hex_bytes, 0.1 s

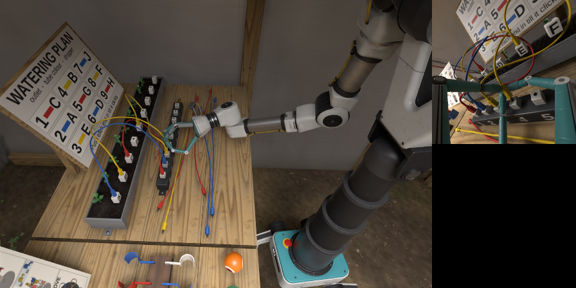R -210 716 624, -91 20 -36, 5 93 37, 9, tips 0 -11 166, 12 7 168, -8 2 165. Base. Camera 786, 0 76 66, 100 -1 0

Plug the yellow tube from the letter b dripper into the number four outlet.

7ED8137E87807CC7A3FFF800800800800800800800800800800800800
